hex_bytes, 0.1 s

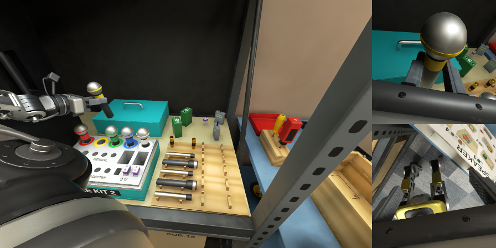R 276 178 -17, 0 100 0, 73 0 -68, 110. L -347 255 528, 47 28 84, 88 -6 -47, 30. Base. Head 43 35. Camera 1345, 0 58 81, 100 0 0

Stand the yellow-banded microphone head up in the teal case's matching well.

8008008008008008000006F77DD79080879F820D15800800800800800
